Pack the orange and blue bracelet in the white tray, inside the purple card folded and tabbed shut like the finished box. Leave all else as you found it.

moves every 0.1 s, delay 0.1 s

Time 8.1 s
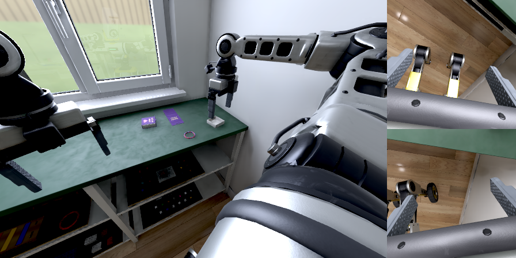C536 R525561363500600500567500574110e584508321 L436558294500600500567500574110e402514232

hold
B504500497
B516500490
B531499480
B544499471
R500501501 B552499465
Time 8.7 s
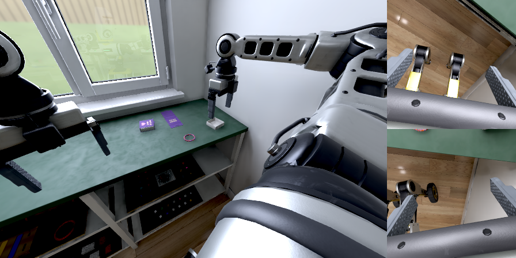C536 R525561363500600500567500574110e584508320 L436558294500600500567500574110e403514229

B557498462
B557498462
L501500501 B552498465
B543499471
B531499479
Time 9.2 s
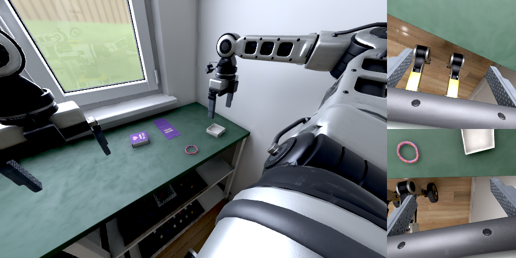C536 R526561363500600500567500574110e585508320 L436558294500600500567500574110e404514229

L500500499 B517500489
hold
R500499499
hold
hold
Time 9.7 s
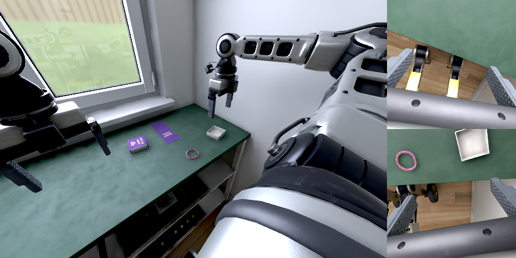C536 R525561363500600500567500574110e584508321 L436558294500600500567500574110e401514232

hold
hold
R501510501500500500478 L493504494500501500478
R503522503 L484509487500502500500
R505537506 L473516478500504500500
R506548508 L465521471500506500500
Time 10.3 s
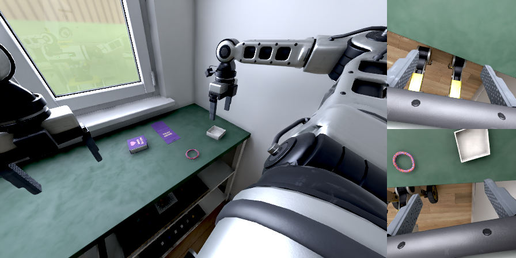C536 R526566364500600500567500574088e584510322 L433560291500600500568500573088e399515228

R500548507 L461523468500506500500
R493540507500501500500 L461522469500506500500
R485523505500502500500 L469518475499505500500e488509468
R478507503501502500500 L478513481499504500500
R477500503501502500500 L481510484500503500500
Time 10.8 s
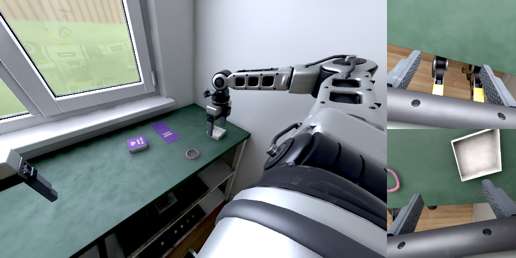C536 R523587368500600500569500573088e582529329 L412572275500600500576500565088e388524206

R477499503500503500500 L481511485500503500500
R468498503500504500500 L483511486
R456496503500504500500 L485509487500502500500
R448495503500504500500e449518519 L488506491
R445494503500504500500e451499519 L495503496
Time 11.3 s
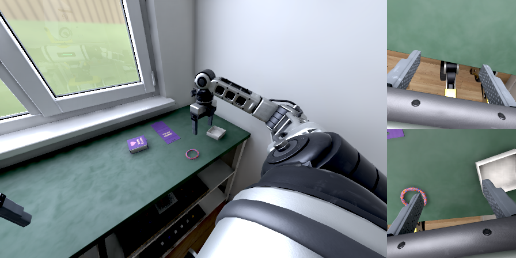C536 R504586370500600499573501568088e560556337 L403577267500600500579499561088e386527197

R444493504501505500500e452491517
R444494504500505500500e452487514 L500500500
R452494503500504501500e460487509
R465495502501503501500e472488505
R479498502501502501500e484490503
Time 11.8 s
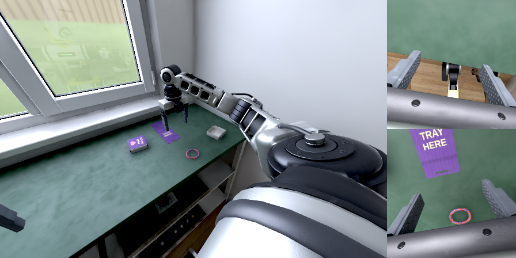C536 R478583371501600500578500562088e540550343 L402577266500600500579500561088e386527196

hold
hold
hold
R500499500
R499501501
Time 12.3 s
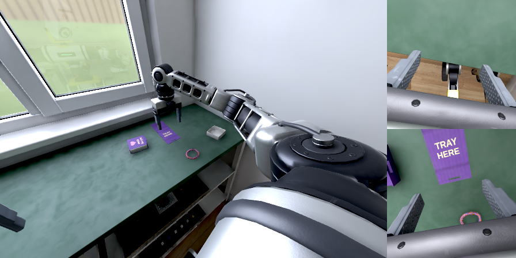C536 R472582372500600500579500561088e536548344 L402577267500600500579500561088e385527196

R498507503
R496515506
R493526511500499500500
R490534515
R492535513500499500500
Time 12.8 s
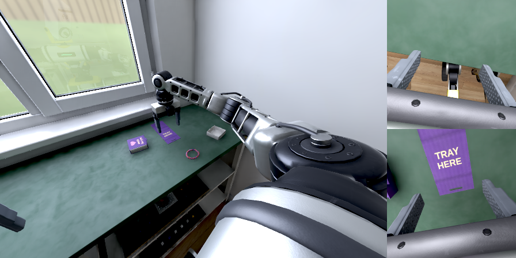C536 R469593376500600500579500561088e532551343 L402577267500600500579500561088e385527196

R495531508500499500500
R497525504
R499518502
R500511500
R500507500
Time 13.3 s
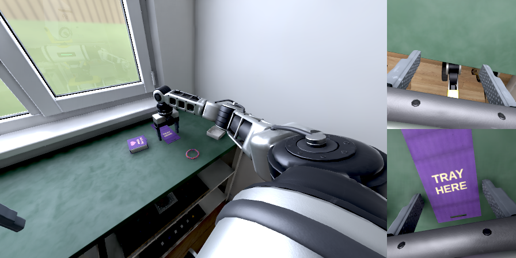C536 R467604379500600500578500562088e529555342 L402577267500600500579499561088e385527197

hold
hold
R500504500500500500483
R500501500
hold
R500499499
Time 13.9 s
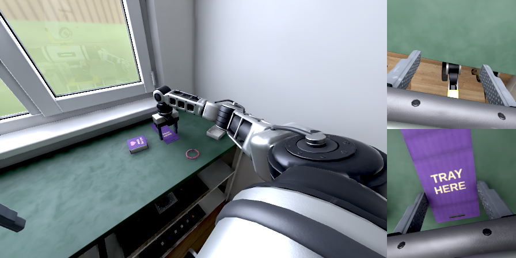C536 R467604379500600500578500562074e529555342 L402577267500600500579500561088e385527196

R499494496501500501497
R496486491502500502500
R492475482503500503497
R488469473504500503497
R483471461504501503497
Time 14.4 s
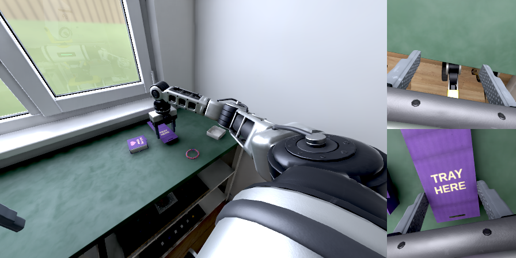C536 R464594371496600505578500562073e532554343 L402577267500600500579500561088e385527196

R477478451503501503497e492498500
R474487444502500501497e483502498
R473494440500500500497e478497499
R472499438499500500497e473491499
R472502438499501500497e468494496
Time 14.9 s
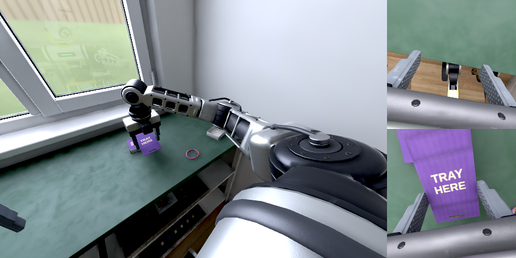C536 R450588340494599509579500561073e523552342 L402578266500600500579500561088e385527196

R473508441499501500497e465496493
R476515447498500499500e466501490
R479520453497500498497e468507487
R482524459496501498497
R486525471495500497497
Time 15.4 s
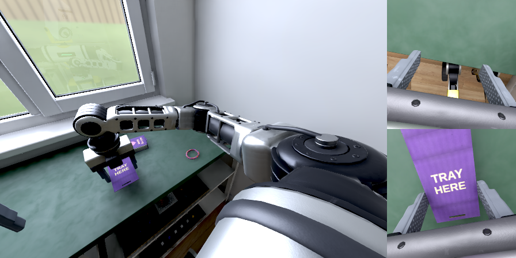C536 R437596312497600505580500560073e505554336 L402578267500600500579500561088e386527196

R491523482495500497497
R496516491497500498497
R499509497499500500497
R500504500500500500497
R500501500500500500515
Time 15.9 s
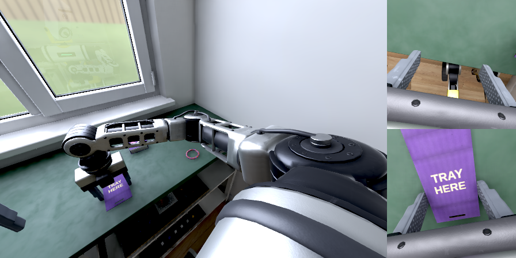C536 R435604307500600500580500560074e501558333 L402577267500600500579500561088e385527196

hold
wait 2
R500499501
R500494501
R500486500
R502477500
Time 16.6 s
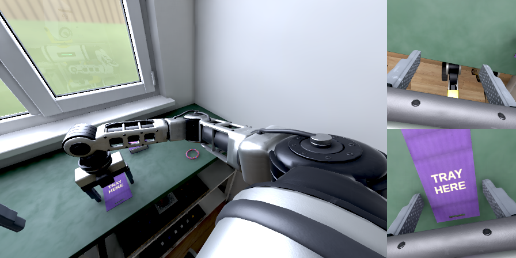C536 R435602307500600500580500560088e501557333 L402578267500600500579500561088e385527196

R505472503e502480508
R517477511e516477515
R531485519500500500460e530486517
R542491525499500500460e545494518
R548495529499500500462
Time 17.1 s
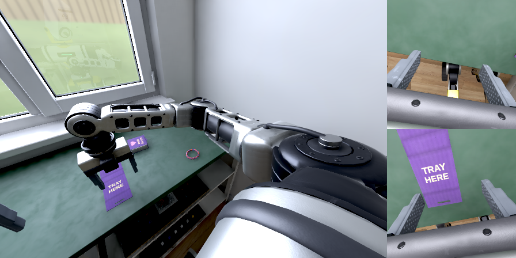C536 R445591313499600500580500560056e514549341 L402577267500600500579499561088e385527196

R550497530500500499500
R550497530
R550497530
R550497530
R550496530
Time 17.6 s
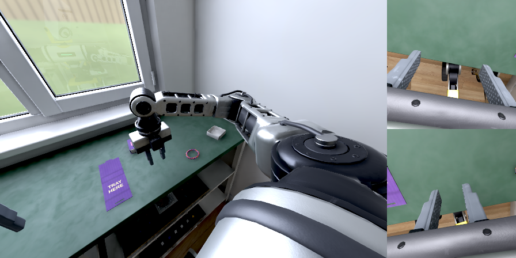C536 R472589330500600500580500561033e545546344 L402577267501600500579499561088e385527196

R550496530
R549496530
R547497529
R537497523
R525498515
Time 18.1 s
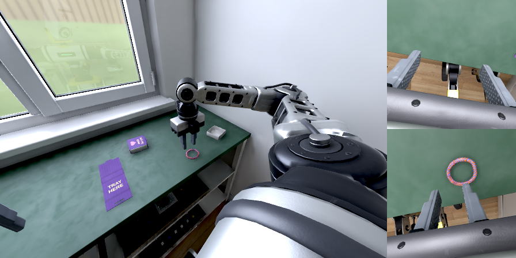C536 R499587346500600500580500560033e572538335 L402577267500600500579499561088e385527196

R512499507
hold
hold
R499508502 L508501508
R499518504 L518501517
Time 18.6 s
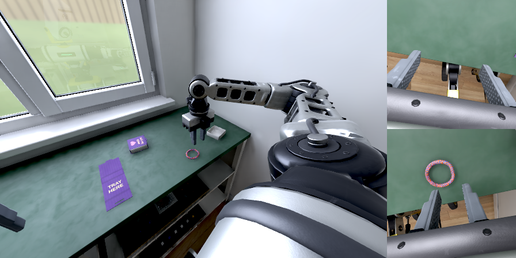C536 R504586348500600500580500560033e574537334 L402577267500600500579500561088e386527196

R498528505 L529502528e507496536
R498533505 L538503537e511497545
R499530503 L543503541e516498550
R500523501 L544504542e521499551
R500513500 L543503541
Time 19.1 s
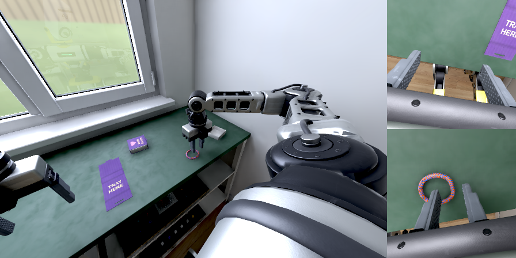C536 R503602350500600500580500560033e573540335 L422579285500600500579500561088e393526222

R499507500 L541503539
L532503531
R500502500 L521502521
L510501510
L503500503
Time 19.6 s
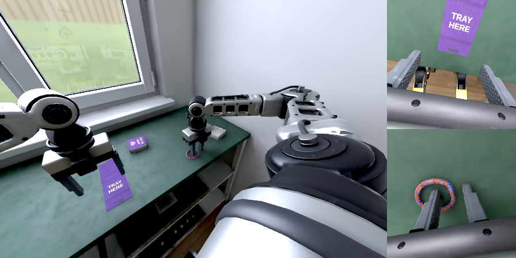C536 R503604351500600500580500560033e573540335 L439580301500600500579500561088e404527239

hold
hold
R499501500500500500467 L498507502500501500500
L496517505
R499500501 L493528509
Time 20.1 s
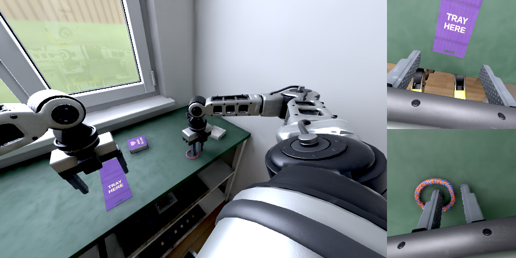C536 R503604351500600500580500560005e572540335 L438584303500600500580500560088e404529239

L492536511500501500500
L493537509e504516504
L495533506
R502494502 L498525503
R505487506500499500500 L500519501
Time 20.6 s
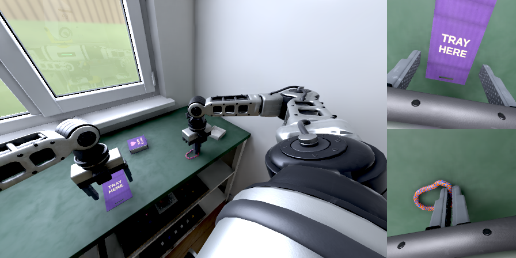C536 R503603351500600500580500560005e573540335 L435602307500600500580500559088e406538241

R508477511500498500500 L500512500
R511470515500498500500 L500506500
R514466519500496500500
R517466523500493500500
R519469527500491500500
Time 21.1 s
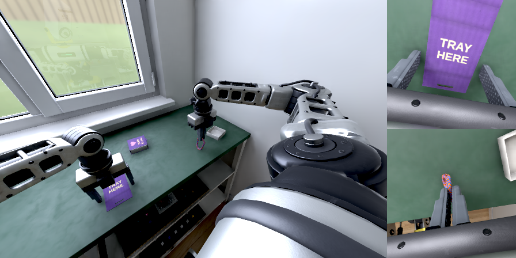C536 R510587360499600500575500566005e576536333 L435605307500600500580500560088e407540241

R521475530500491499500
R524486534500492499500
R526496535500492500500
R521500529500494500500
R514501520501496500500
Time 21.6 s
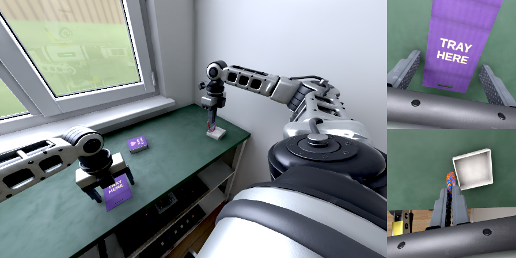C536 R522580377499600499564501577005e577534332 L435604307500600500580500560088e406540241

R506501510
R502501503
hold
hold
hold
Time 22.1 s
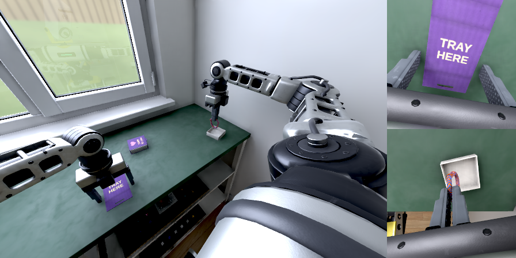C536 R524580380500600500563500578005e578534332 L435604307500600500580500560088e407540241

hold
hold
hold
hold
hold
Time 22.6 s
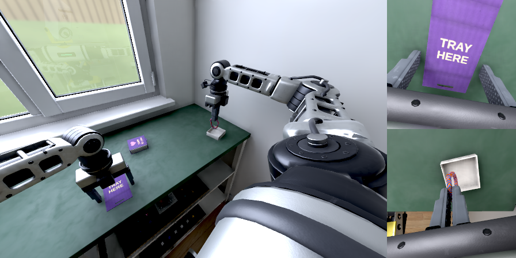C536 R524581380500600500563500578005e578534332 L435604307500600500580500560088e407540241

hold
hold
hold
hold
hold
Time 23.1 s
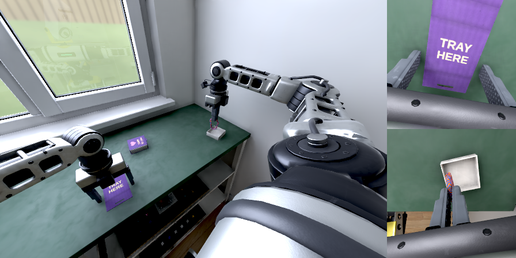C536 R524580380500600500563500578005e578534332 L435604307500600500580500560088e407540241

hold
hold
R500501500 L500503500500500500483
R501505499 L500502500
R502511498 L500501500
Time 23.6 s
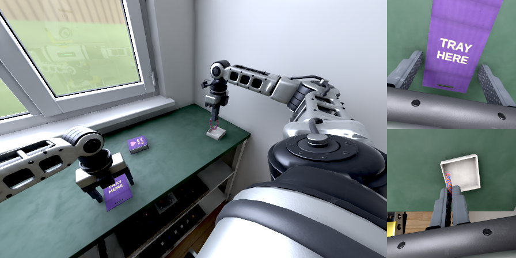C536 R524581379500600500563500578005e578534332 L435604307500600500580500560073e407540241

R502519497
R503523498 L500501500501500501500
R505523503 L499499500505500504497
R506519507 L499498500511500508500
R508516510 L500497500516500513497
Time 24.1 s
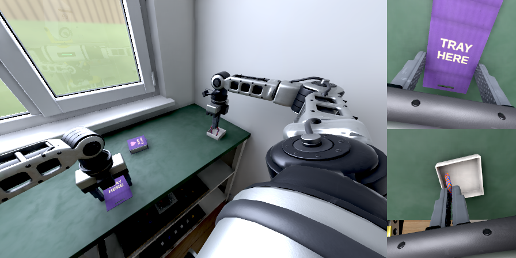C536 R526592380500600500563500578005e579535331 L435604307494599509580500559073e405539239

R509515511 L500496499520500515497
R508515510 L500496499522500516497e493489492
R505515507 L500496499523500517500
R504512504 L501497498523500517500
R502508502500500500510 L501497498522500517500
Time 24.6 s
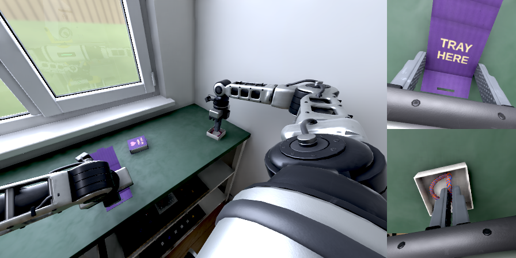C536 R530600384500600500563500578005e578536331 L435602306465581547580500559073e402535236

R501504501 L502497499519500514500
L501498500515500511500e505507506
L501499500507500505500
R500498500 L500500501497500498500
R500494500 L498502502487500490500
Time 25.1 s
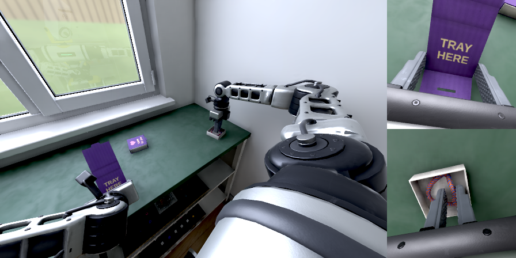C536 R530600385500600500563500578015e578536331 L436600306455565561581500559073e403537238

R499489499 L497504502479499485500
R497483497 L498505502475500482500e497490497
R495480495500501499540 L499505502473500480500
R495484494500501500540 L499505501474500480500
R496491495500500500540 L501504500476500482500
